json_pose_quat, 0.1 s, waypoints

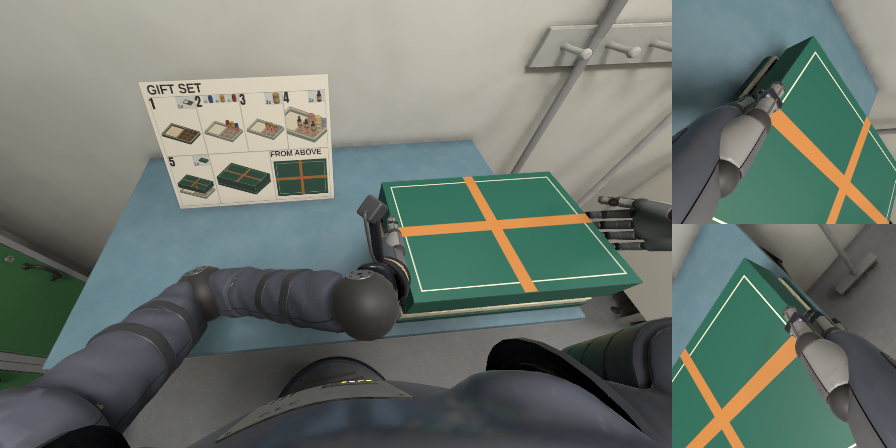R 299 -525 183, 32 88 -34, 48 -46 -75, 31, tips 55 104 75, 27 144 95, 4 155 99, -18 146 96, -40 123 85. L 311 -219 177, 15 -96 -23, -69 -27 67, 29, tips 56 -104 74, 27 -143 98, 4 -154 102, -17 -145 98, -40 -122 86. Base. Head -10 55. Camera 121 -14 555, 56 -10 -82, -17 -98 0
{"right": {"position": [0.299, -0.525, 0.183], "rotation": [0.503, -0.810, -0.126, -0.273], "gripper": 0.031, "thumb": [0.055, 0.104, 0.075], "index": [0.027, 0.144, 0.095], "middle": [0.004, 0.155, 0.099], "ring": [-0.018, 0.146, 0.096], "little": [-0.040, 0.123, 0.085]}, "left": {"position": [0.311, -0.219, 0.177], "rotation": [0.549, 0.744, -0.249, 0.287], "gripper": 0.029, "thumb": [0.056, -0.104, 0.074], "index": [0.027, -0.143, 0.098], "middle": [0.004, -0.154, 0.102], "ring": [-0.017, -0.145, 0.098], "little": [-0.040, -0.122, 0.086]}, "base": [0.000, 0.000, 0.000], "head": [-0.176, 0.960]}

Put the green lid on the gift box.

{"right": {"position": [0.299, -0.519, 0.165], "rotation": [0.514, -0.801, -0.133, -0.274], "gripper": 0.029, "thumb": [0.055, 0.104, 0.074], "index": [0.027, 0.140, 0.100], "middle": [0.004, 0.154, 0.098], "ring": [-0.017, 0.141, 0.102], "little": [-0.039, 0.123, 0.085]}, "left": {"position": [0.308, -0.223, 0.161], "rotation": [0.562, 0.733, -0.260, 0.281], "gripper": 0.014, "index": [0.027, -0.142, 0.098], "middle": [0.004, -0.146, 0.110], "ring": [-0.017, -0.144, 0.098]}, "head": [-0.172, 0.960]}
